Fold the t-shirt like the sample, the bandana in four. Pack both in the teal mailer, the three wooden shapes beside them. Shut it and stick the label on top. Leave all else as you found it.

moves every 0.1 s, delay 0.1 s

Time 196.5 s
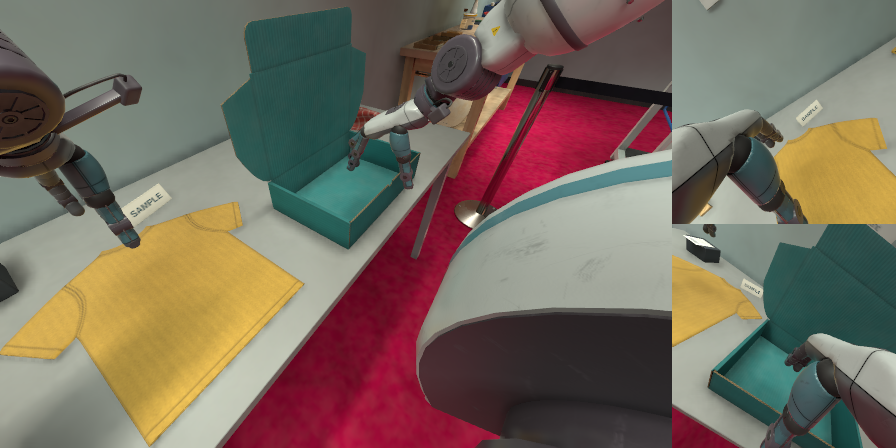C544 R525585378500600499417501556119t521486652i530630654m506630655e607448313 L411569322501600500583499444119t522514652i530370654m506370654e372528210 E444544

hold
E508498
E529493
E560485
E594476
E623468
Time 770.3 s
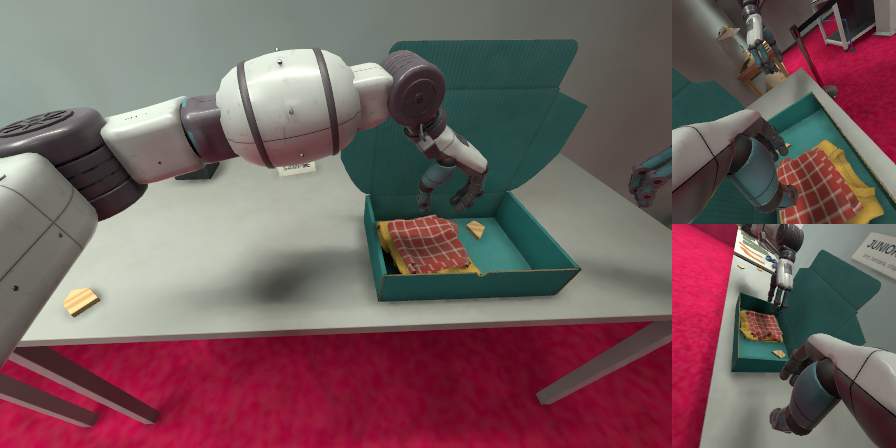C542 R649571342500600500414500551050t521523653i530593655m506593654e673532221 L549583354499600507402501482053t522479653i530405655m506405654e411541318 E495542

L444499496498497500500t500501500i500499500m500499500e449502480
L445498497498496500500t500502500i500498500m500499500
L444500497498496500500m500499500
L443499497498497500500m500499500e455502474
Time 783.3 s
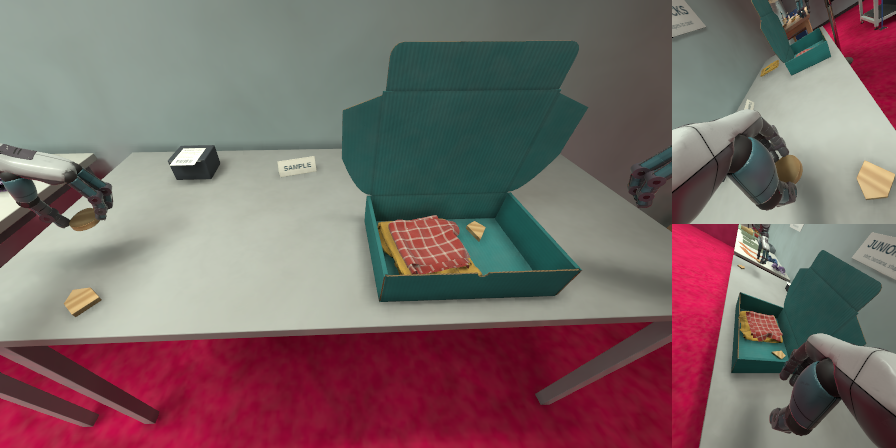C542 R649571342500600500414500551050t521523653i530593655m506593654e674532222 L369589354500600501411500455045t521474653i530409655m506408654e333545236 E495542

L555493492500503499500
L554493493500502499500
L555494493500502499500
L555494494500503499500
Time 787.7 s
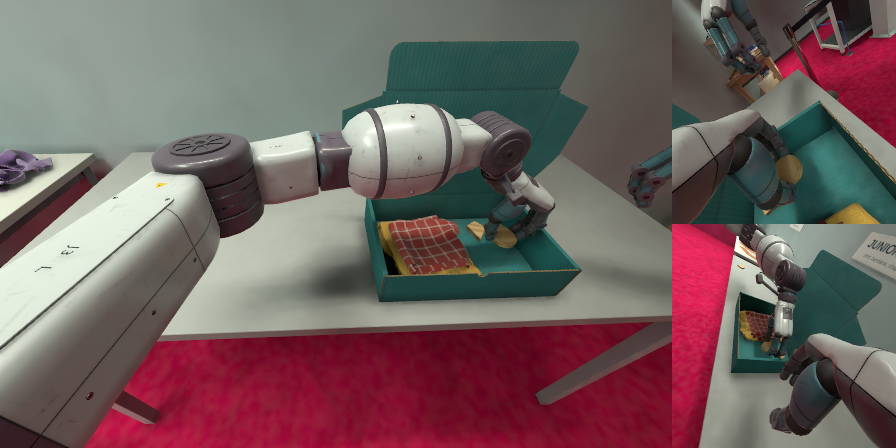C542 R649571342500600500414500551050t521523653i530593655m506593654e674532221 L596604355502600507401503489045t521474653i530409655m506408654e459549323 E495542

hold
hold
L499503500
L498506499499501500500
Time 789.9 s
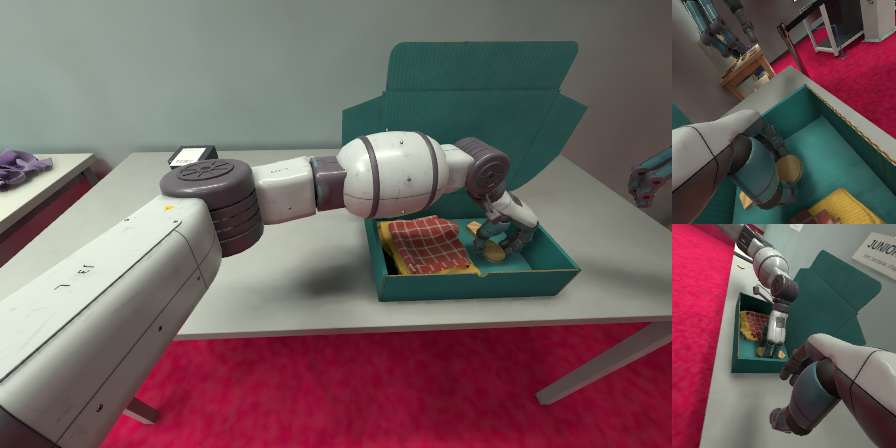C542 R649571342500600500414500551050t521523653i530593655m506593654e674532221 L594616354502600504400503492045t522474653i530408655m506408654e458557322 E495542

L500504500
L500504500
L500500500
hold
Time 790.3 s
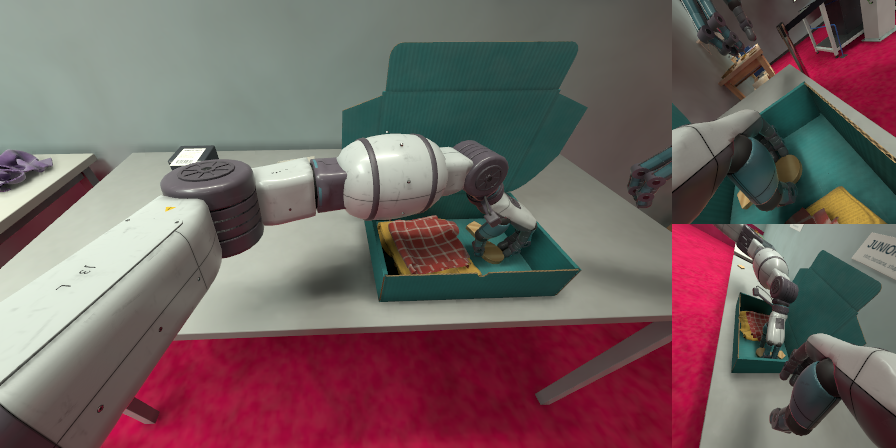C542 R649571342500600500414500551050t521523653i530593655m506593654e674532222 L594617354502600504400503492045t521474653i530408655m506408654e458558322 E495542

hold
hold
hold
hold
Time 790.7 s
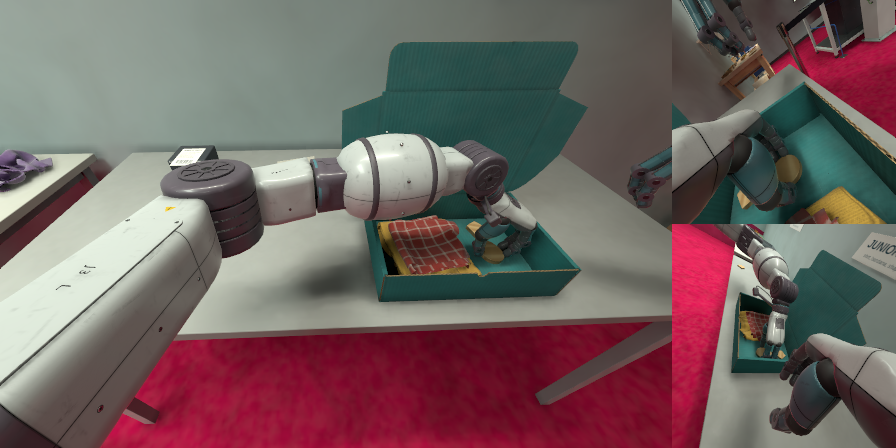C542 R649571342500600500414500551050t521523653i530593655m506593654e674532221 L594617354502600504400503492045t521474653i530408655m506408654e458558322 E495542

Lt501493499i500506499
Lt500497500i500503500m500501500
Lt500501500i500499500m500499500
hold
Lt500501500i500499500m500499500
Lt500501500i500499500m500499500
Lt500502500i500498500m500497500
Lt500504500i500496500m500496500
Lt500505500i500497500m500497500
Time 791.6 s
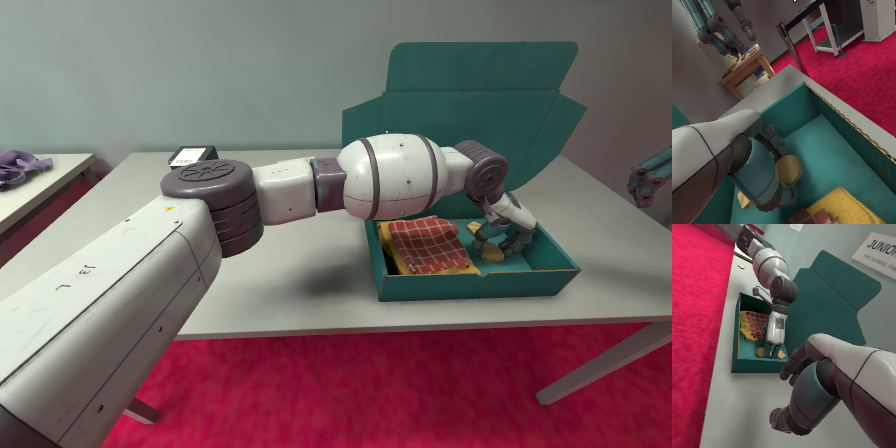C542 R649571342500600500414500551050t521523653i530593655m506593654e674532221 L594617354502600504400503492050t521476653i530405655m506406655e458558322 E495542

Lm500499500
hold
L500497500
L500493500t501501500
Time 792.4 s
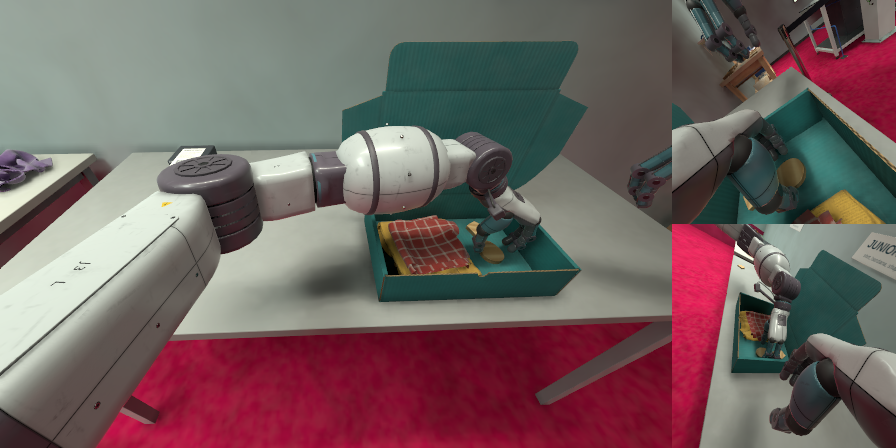C542 R649571342500600500414500551050t521523653i530593655m506593654e674532221 L594610354502600504400503492057t521480653i530403655m506404655e457554322 E495542

L495464498499499500500e494478503
L490455497i500499500m500499500e489474503
L478456494499497501500i500499500
L464465491498496501500
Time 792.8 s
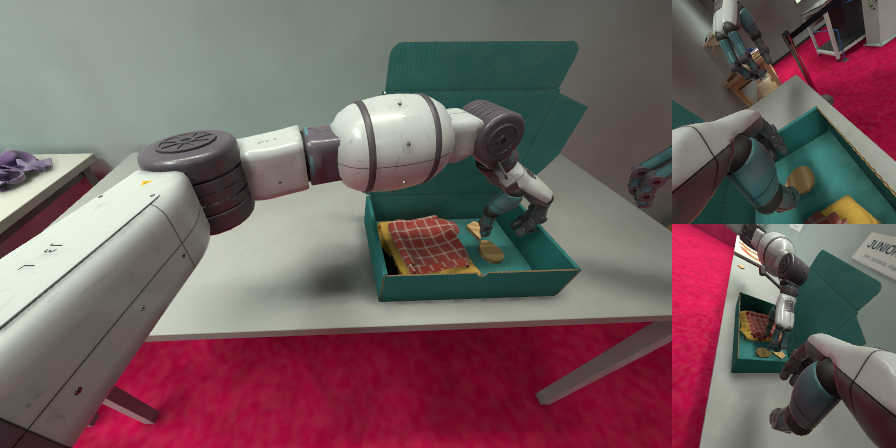C542 R649571342500600500414500551050t521523653i530593655m506593654e674532221 L591594353502600504400503491057t521480653i530404655m506403655e452544324 E495542

L453476489498495501500t500501501e452485499
L449483490497495501500e450487497
L462490493498496501500t500501500
L483497497
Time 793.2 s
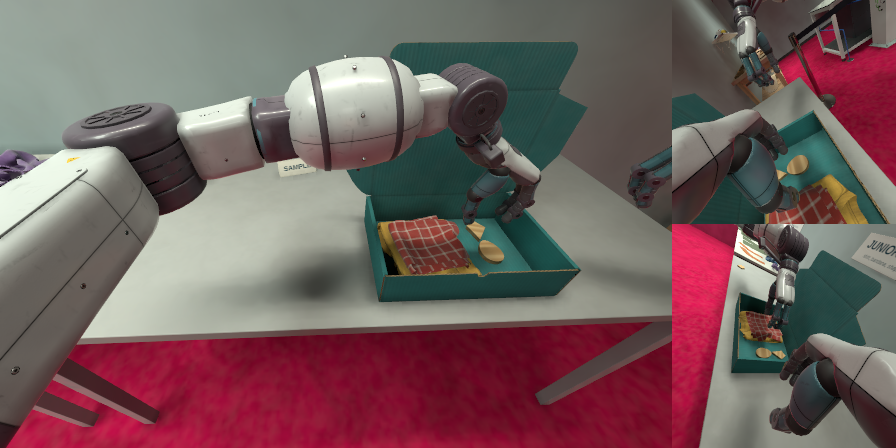C542 R649571342500600500414500551050t521523653i530593655m506593654e674532221 L572584349501600501401501484058t521481654i530403655m506403655e433539323 E495542

L498501499499500501500
hold
hold
hold
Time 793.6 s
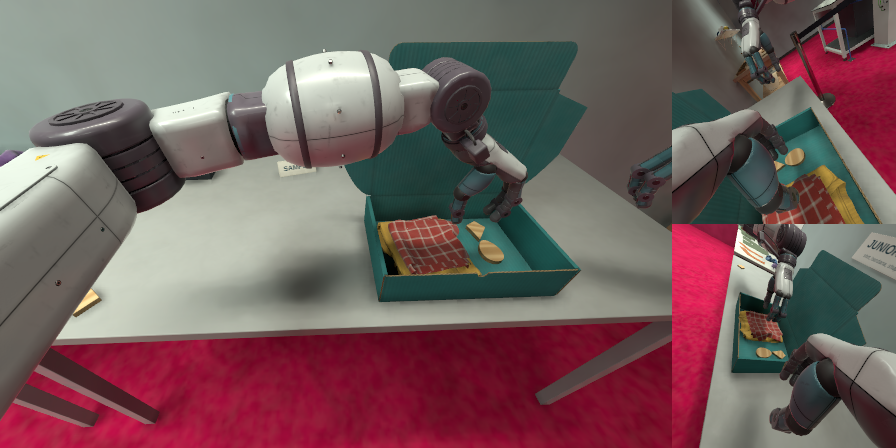C542 R649571342500600500414500551050t521523653i530593655m506593654e673532221 L570584348501600501401501483058t521481653i530403655m506403655e432539323 E495542

hold
L499500500
hold
hold
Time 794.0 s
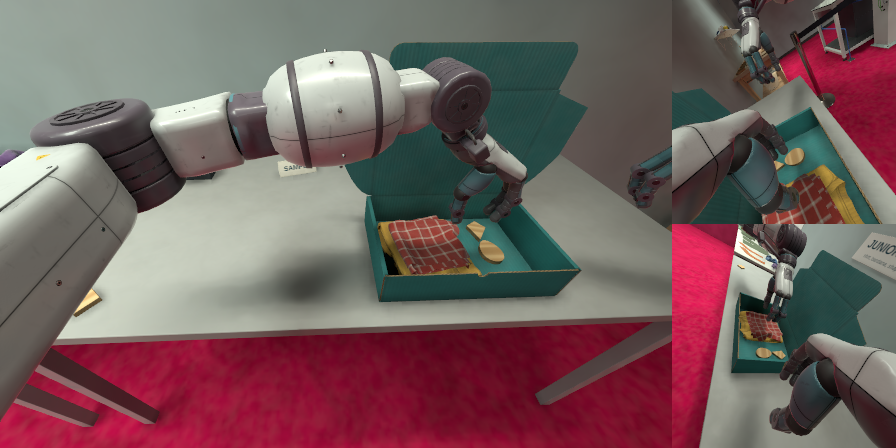C542 R649571342500600500414500551050t521523653i530593655m506593654e674532221 L570584348500600501401501483058t521481653i530403655m506403655e433539323 E495542

hold
L478499496500498500500
L456498492499495500500
L443497490499493500500e445497488
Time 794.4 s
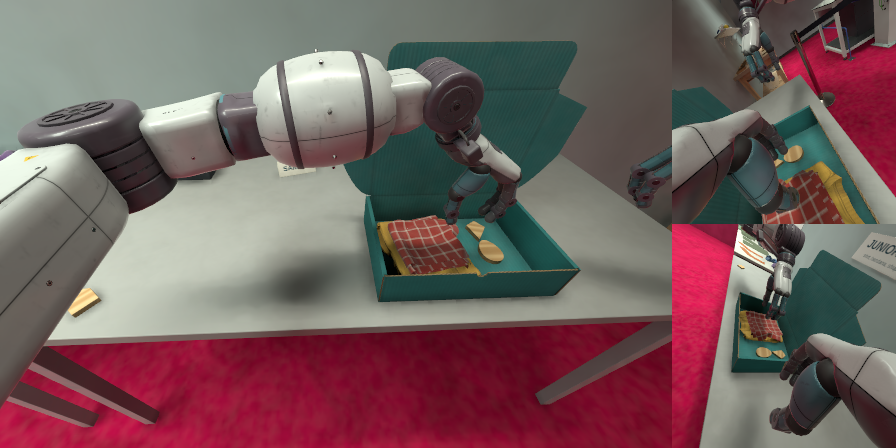C542 R649571342500600500414500551050t521523653i530593655m506593654e673532221 L561584347500600500402500480058t521481653i530403655m506403655e423539321 E495542

L443497490499493500500e445495485
L445498490500494500500e445496482
L446500491500494501500i500499500m500499500e447498480
L445500491499494501500e450499478
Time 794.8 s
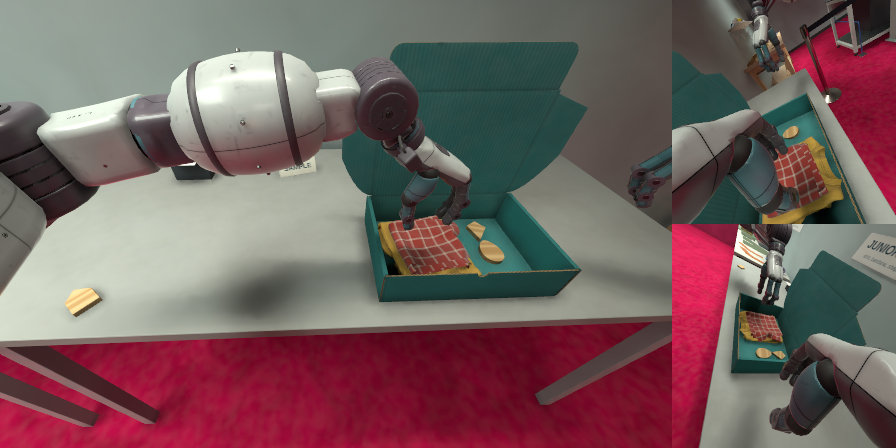C542 R649571342500600500414500551050t521523653i530593655m506593654e674532221 L539583343501600501404501471058t521481653i530403655m506403655e402538314 E495542

L444499491499494501500e450499475
L444499491499493500500t500501500e451499472
L444500492499493500500e451501469
L445500492499494501500e452501467
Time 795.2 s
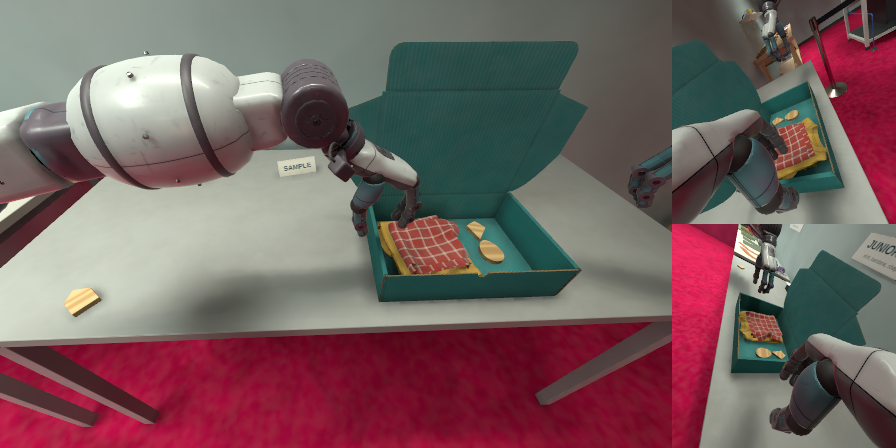C542 R649571342500600500414500551050t521523653i530593655m506593654e674532221 L516582339501600501408501462059t521482653i530402655m506402655e381538303 E495542

L445500492499494501500e455499465
L445500492499494501500e456499462
L445499493500494501500t500501500i500499500m500499500e458500460
L445499493500494501500e459500457
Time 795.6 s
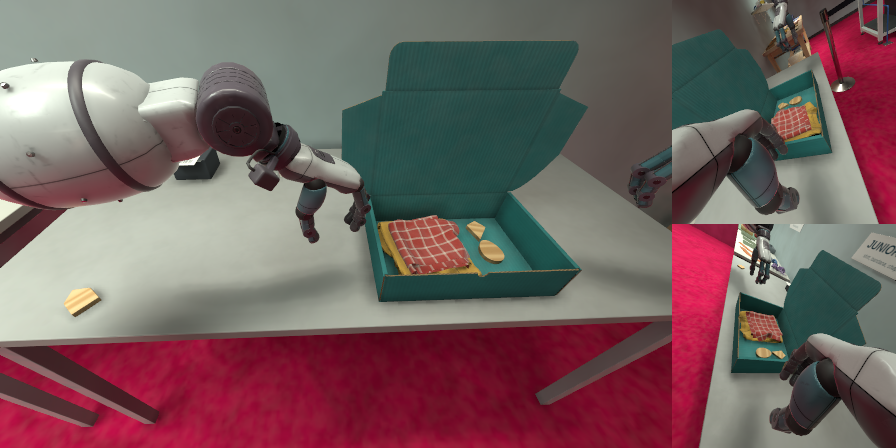C542 R649571342500600500414500551050t521523653i530593655m506593654e674532221 L493582336501600501411501454060t521482653i530402655m506402655e362538287 E495542

L445500492499494501500e461500455
L445500493499494500500e466498454
L445501493499493500500
L446500493499493501500
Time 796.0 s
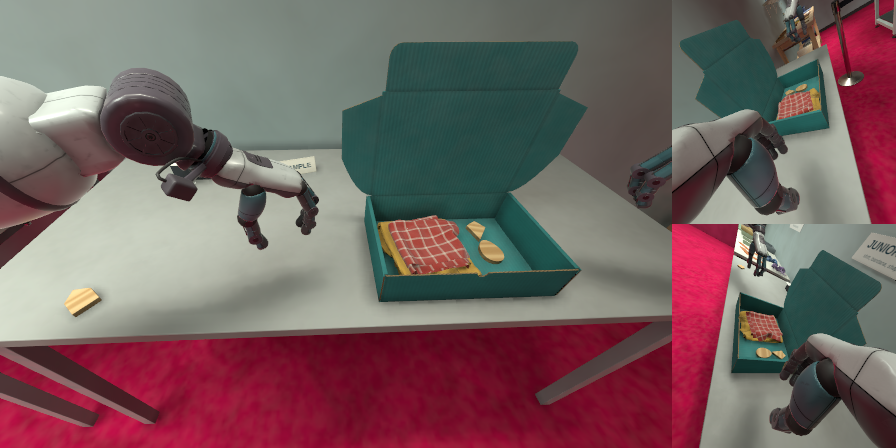C542 R649571342500600500414500551050t521523653i530593655m506593654e674532221 L473582334501600500415501447061t521483653i530402655m506401655e350538273 E495542

L445500493499494501500
L446500494500494501500
L445501494500494500500e478498448
L445501494499494500500e481496449
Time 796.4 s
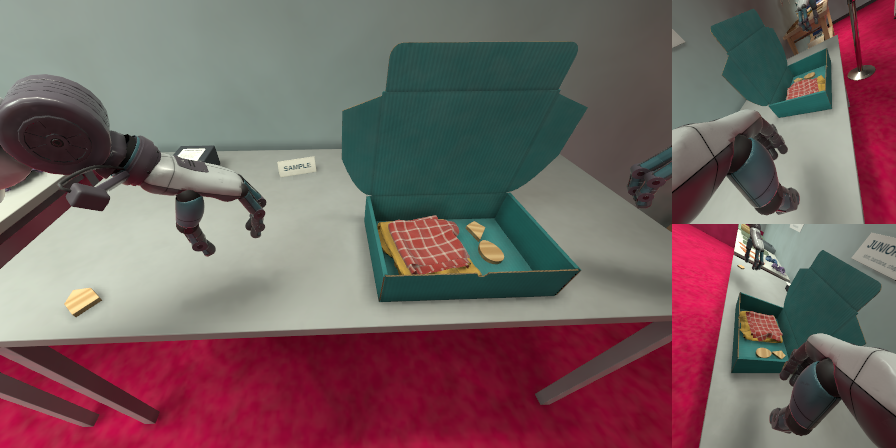C542 R649571342500600500414500551050t521523653i530593655m506593654e674532221 L451583331500600501420501439061t521483653i530401655m506401655e339539252 E495542

L445501494499495501500
L446504494499495501500
L446504494500495501500
L445505494500495500500
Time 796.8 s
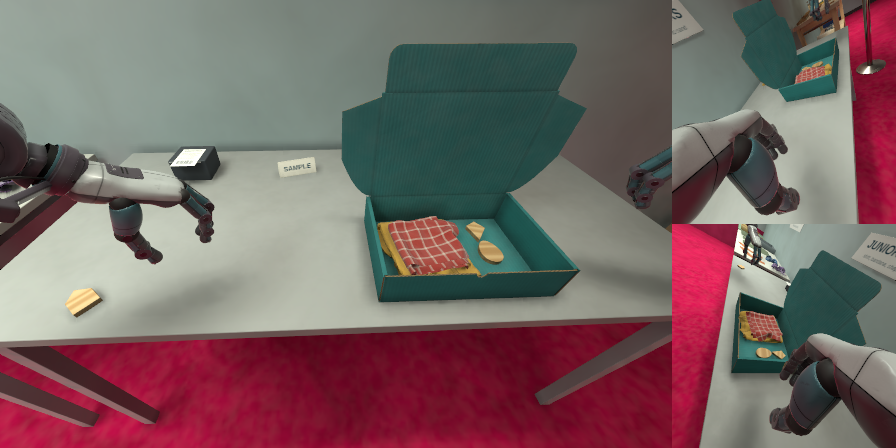C542 R649572342500600500414500551050t521523653i530593655m506593654e674532221 L428584328500600500425500434061t521483653i530401655m506401655e332539231 E495542

L446505494500495500500
L446507494500494501500
L446507495500494501500
L446509495499494500500
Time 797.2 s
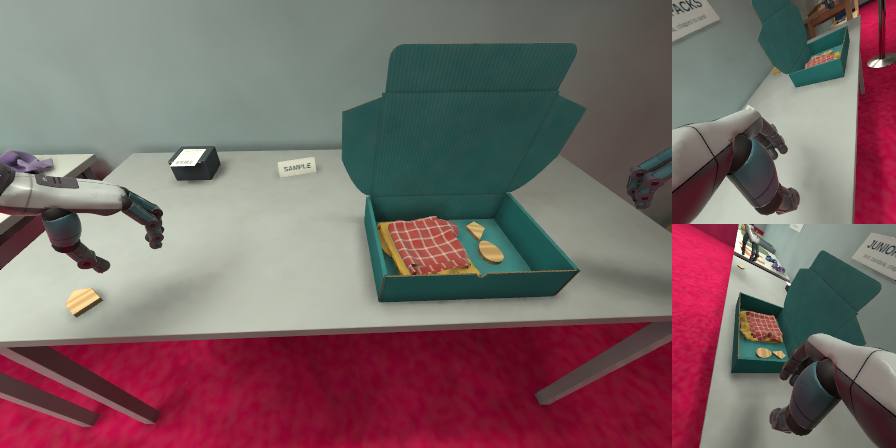C542 R649572342500600500414500551050t521523653i530593655m506593654e674532221 L403587326500600501431501427061t521483653i530401655m506401655e329538209 E495542

L446511495499494500500
L446513495500494501500
L448516495500494501500e500500475
L453523496500494501500e500501481
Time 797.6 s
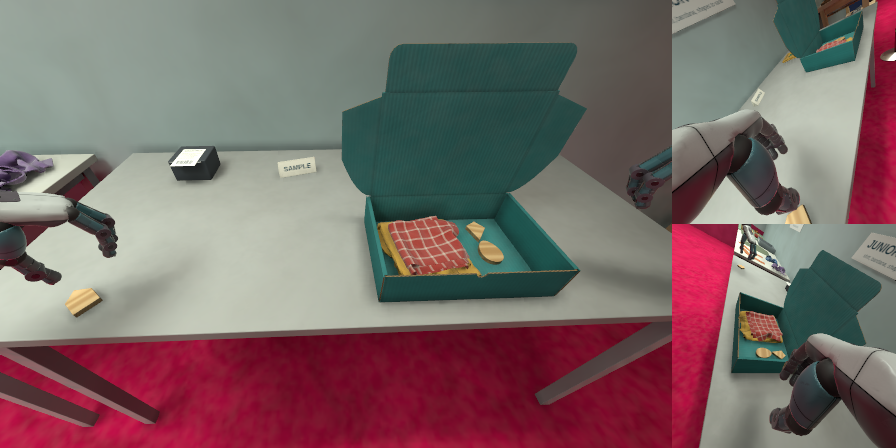C542 R649572342500600500414500551050t521523653i530593655m506593654e674532221 L383591324500600500437501422061t521483653i530401655m506401655e329537199 E495542

L461530498500495500500e500502487
L473529500500497500500e500500493
L484525500e499501498
L494514500500499501500e499500499
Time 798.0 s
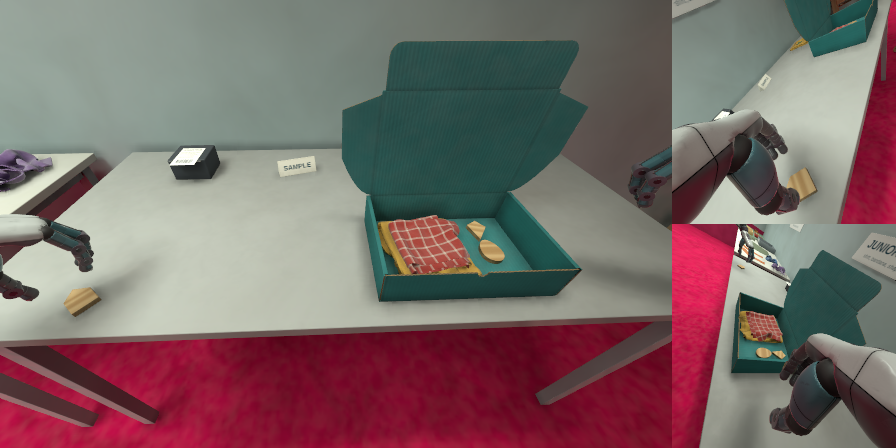C542 R649571342500600500414500551050t521523653i530593655m506593654e674532221 L368603323501600500441500419061t521483653i530401655m506401655e329536193 E495542

Le500500499
L500500500
hold
L500501500
L501503500
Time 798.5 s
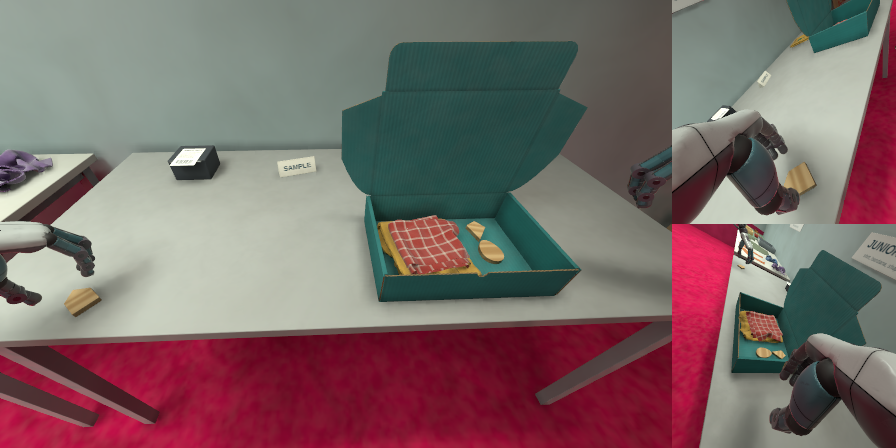C542 R649571342500600500414500551050t521523653i530593655m506593654e674532221 L367604323500600500442500418061t521483653i530401655m506401655e329537193 E495542

L502506499501500500500t500501500i500499500m500499500
L502510499
L502513499501499500500
L502515499501499499500i500499500
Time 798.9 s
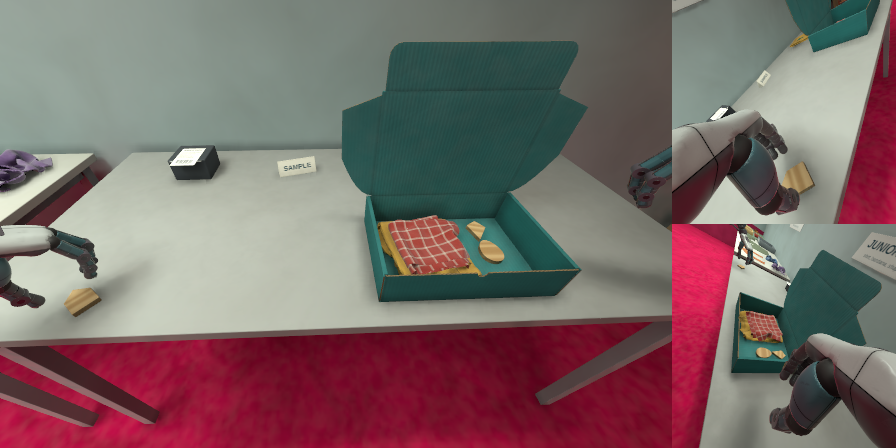C542 R649571342500600500414500551050t521523653i530593655m506593654e674532221 L368607322500600501442501418063t521483653i530401655m506400655e329537193 E495542

L501515499501499499500
L500515500
L500514500501500500500
L500511500
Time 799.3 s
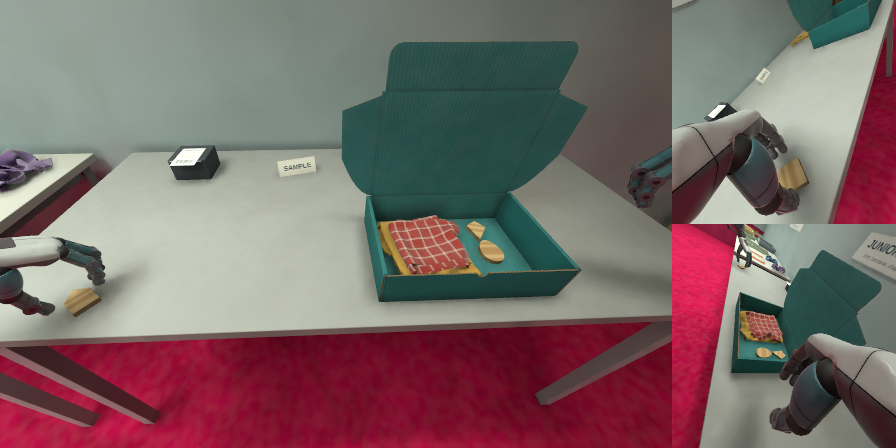C542 R649571342500600500414500551050t521523653i530593655m506593654e674532221 L369613322501600502443502418063t521484653i530400655m506400655e329537193 E495542

L500507500
L500504500
hold
hold
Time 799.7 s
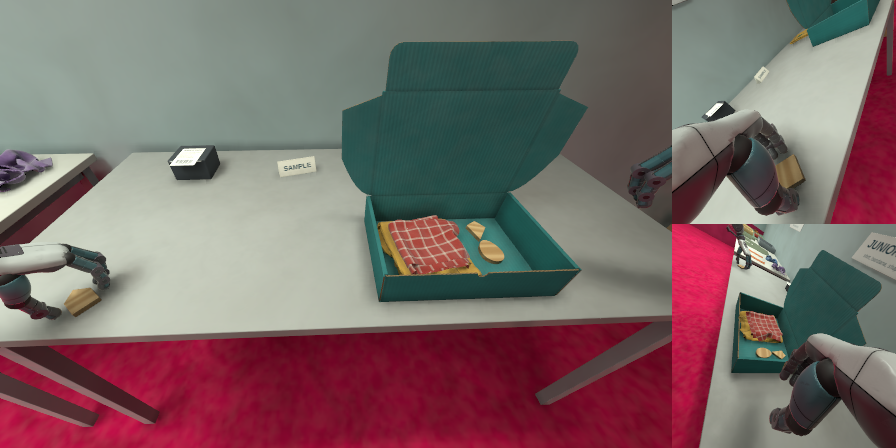C542 R649571342500600500414500551050t521523653i530593655m506593654e674532221 L369616322501600502443503418063t521484653i530400655m506400655e329537193 E495542

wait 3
L501500500
hold
L501500500
hold
hold
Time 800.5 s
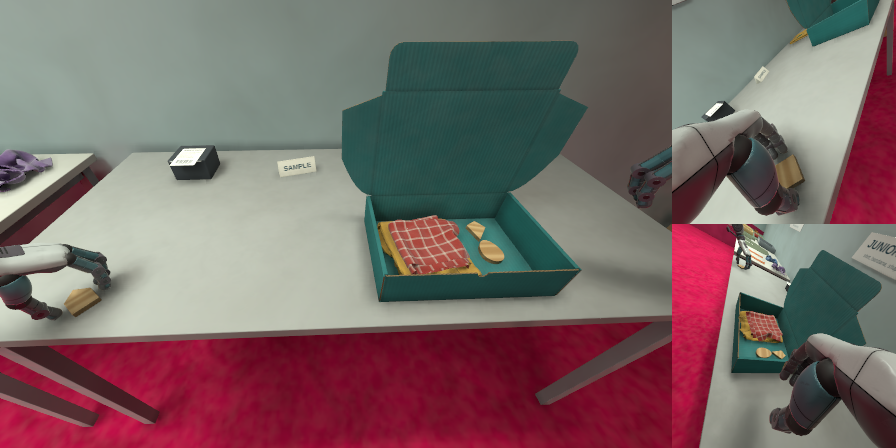C542 R649571342500600500414500551050t521523653i530593655m506593654e674532221 L369616322501600502443503418063t521484653i530400655m506400655e329537193 E495542

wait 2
L500501500
L500502500
L500502500
L500502500
hold
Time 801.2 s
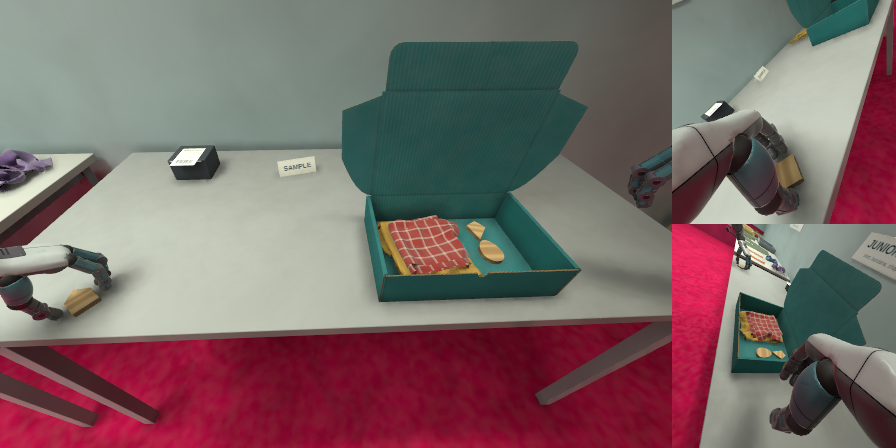C542 R649571342500600500414500551050t521523653i530593655m506593654e674532221 L369617322501600502443503418063t521484653i530400655m506400655e329537194 E495542

L500502500
hold
L500502500
hold
Lt500501500
hold
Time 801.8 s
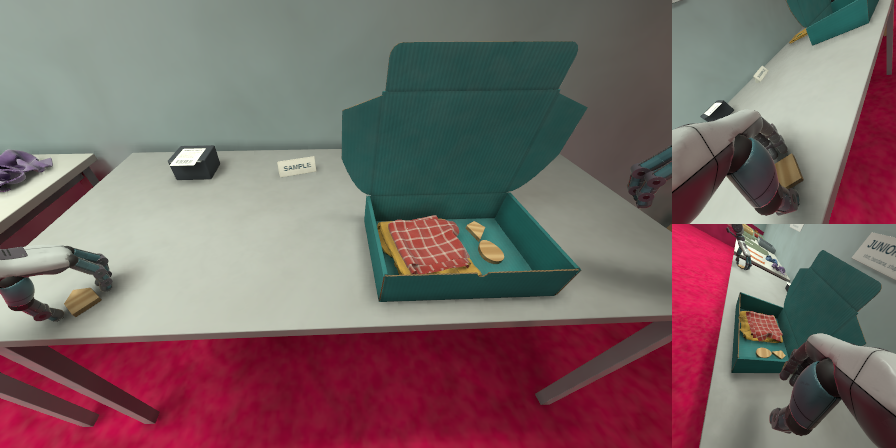C542 R649571342500600500414500551050t521523653i530593655m506593654e674532221 L369617322501600502443502418063t521484653i530400655m506400655e329537194 E495542

hold
Lt500499500i500501500
L500502500500500499500t501495500i500503500m500502500
Lt501492500i500505500m500503500
Lt501491499i500505499m500503499
L500501501t501491499i500505499m500503499
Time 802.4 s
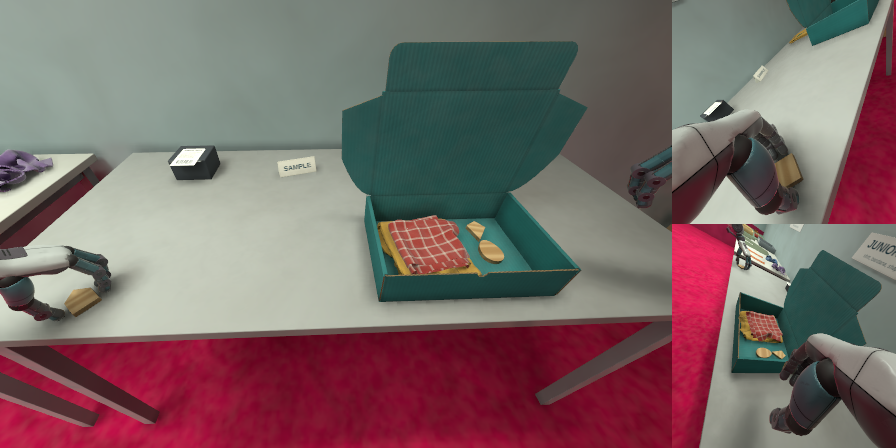C542 R649571342500600500414500551050t521523653i530593655m506593654e674532222 L369617322501600502443502418058t521481653i530404655m506402655e329537194 E495542

Lt500492499i500504499m500504499
Lt500495500i500503500
L500501500t500496500i500503500m500503500
Lt500497500
Lt500499500
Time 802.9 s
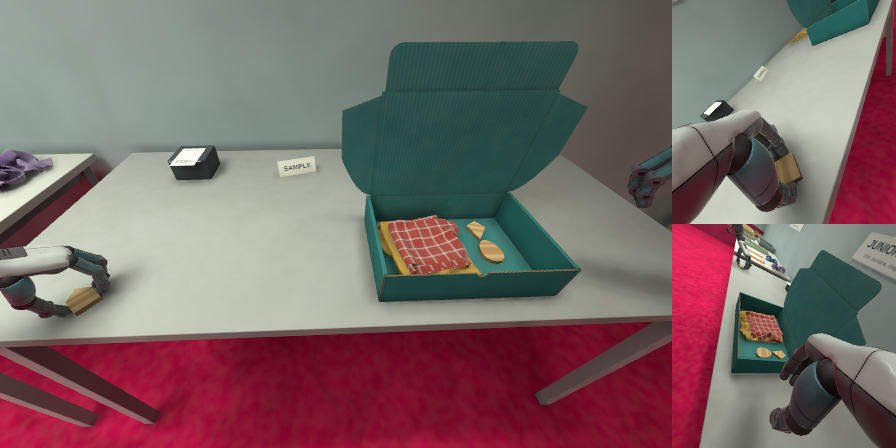C542 R649571342500600500414500551050t521523653i530593655m506593654e674532222 L369618322501600502443502418046t522474652i530408654m506407654e329537194 E495542

L500502500t500496500i500504500m500502500
Lt500495500
Li500504500m500503500
L500501500t501494499i500505499m500503500
hold
Lt501493499m500503500
hold
L500502500
hold
L500501500
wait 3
L500502500
hold
hold
L500500500
L500498500
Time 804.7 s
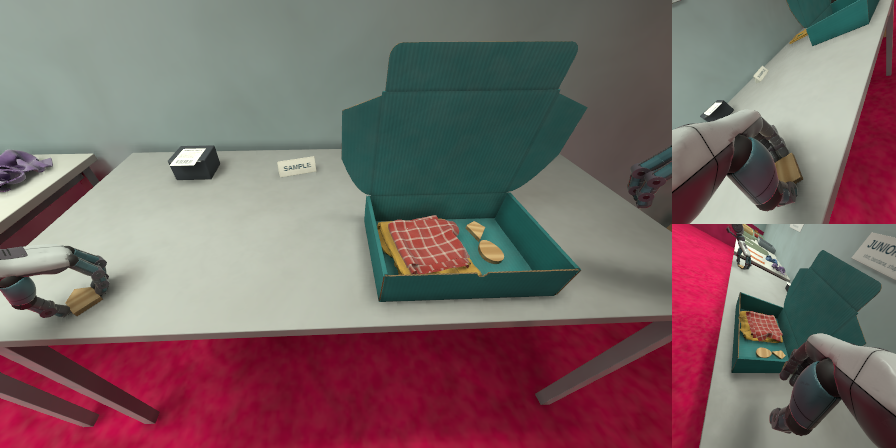C542 R649571342500600500414500551050t521523653i530593655m506593654e674532221 L369617322501600502443502418044t522473653i530409654m506409654e329537194 E495542

L500494500
L500490500
L500487500
L501484500
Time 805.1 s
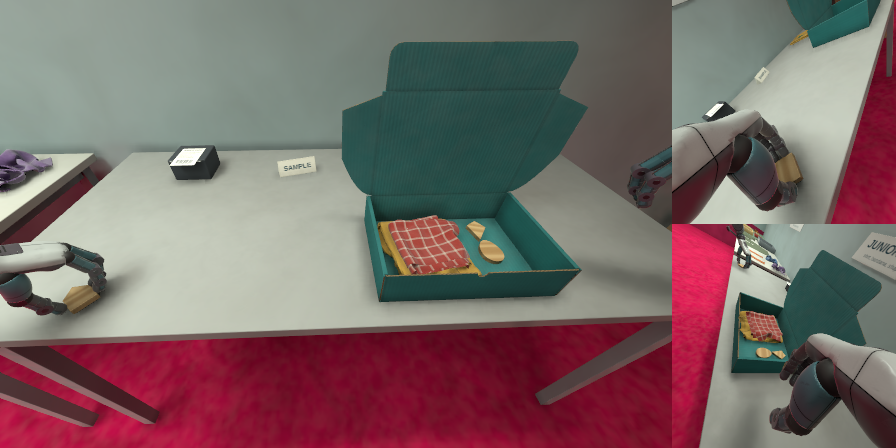C542 R649571342500600500414500551050t521523653i530593655m506593654e674532221 L369614322502600502443503418044t522473653i530409654m506409654e329537193 E495542

L506480501
L513475501499501500500
L523468503498503501500
L531462504498504501500
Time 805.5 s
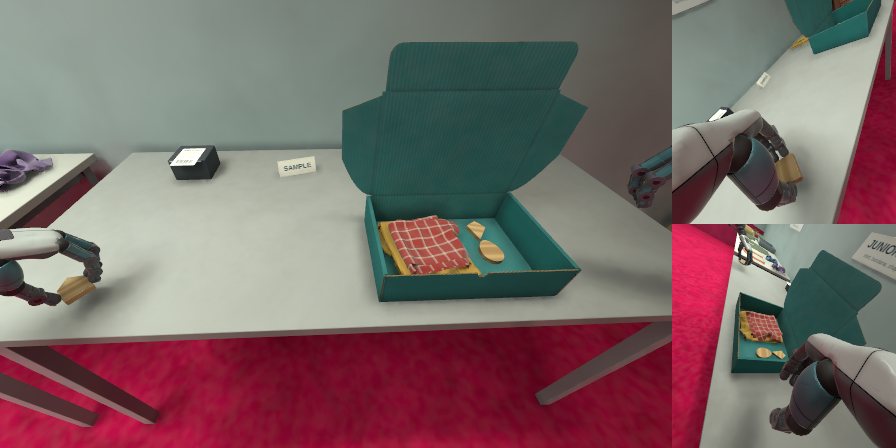C542 R649571342500600500414500551050t521523653i530593655m506593654e674532222 L374604323501600501442502419044t522473653i530409654m506409654e329536194 E495542

L540466505499505501500
L543476505499506501500
L530488503
L512495501
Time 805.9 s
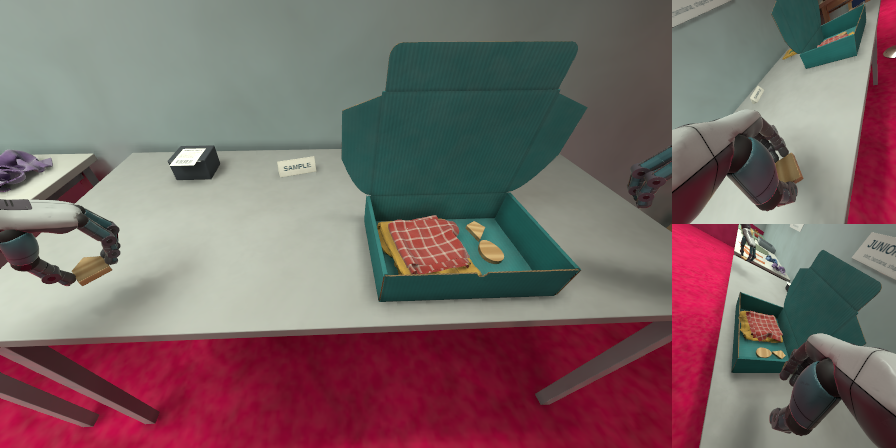C542 R649571342500600500414500551050t521523653i530593655m506593654e674532221 L389593324499600500436499423044t522473653i530409654m506409654e329537201 E495542

L500499500500500499500
hold
hold
L522495502500504500500
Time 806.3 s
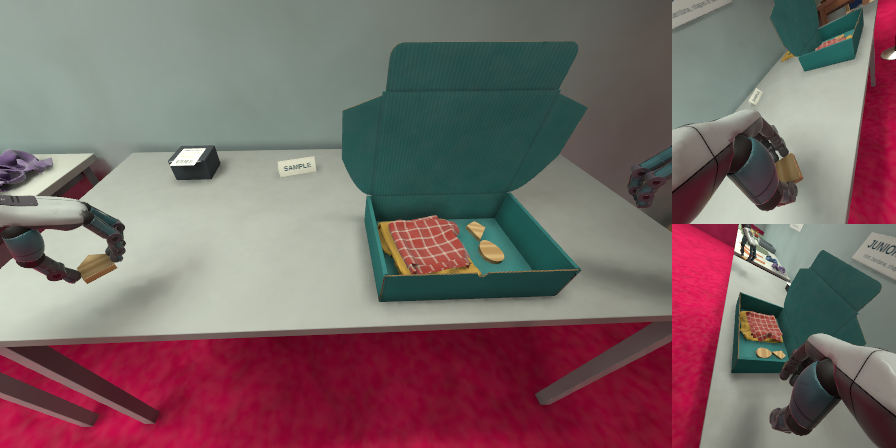C542 R649571342500600500414500551050t521523653i530593655m506593654e674532222 L389593325500600500436500423044t522473653i530409654m506409654e329537202 E495542

L543490504500507500500
L555488506500508500500
L554490506500507500500e501502536
L554491505500507500500
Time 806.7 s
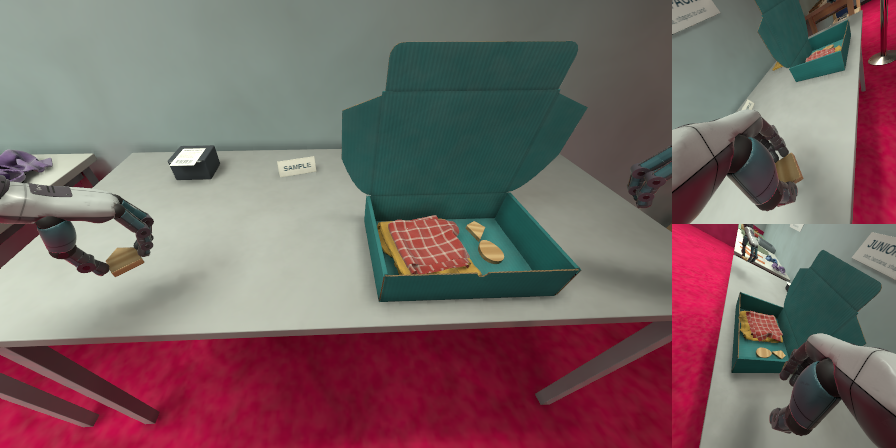C542 R649571342500600500414500551050t521523653i530593655m506593654e674532221 L409589326500600500429500430044t522473653i530409654m506409654e329539214 E495542

L553491504500507500500
L554493504500507499500
L554494505500507499500
L555495504500507499500e511502545
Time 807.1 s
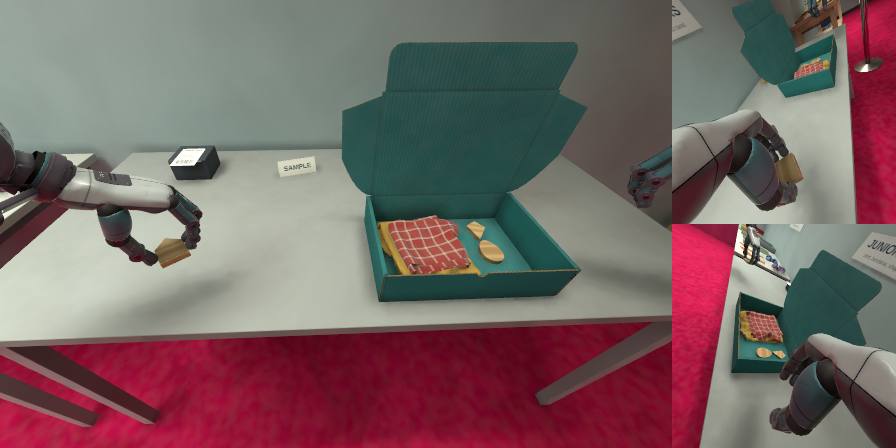C542 R649571342500600500414500551050t521523653i530593655m506593654e674532222 L431586328500600500422500437044t522473653i530409654m506409654e332541232 E495542

L555496504500507500500e514500548
L554496505501507500500e517501549
L554497505500507499500e519503549
L554497505500507499500e521502548
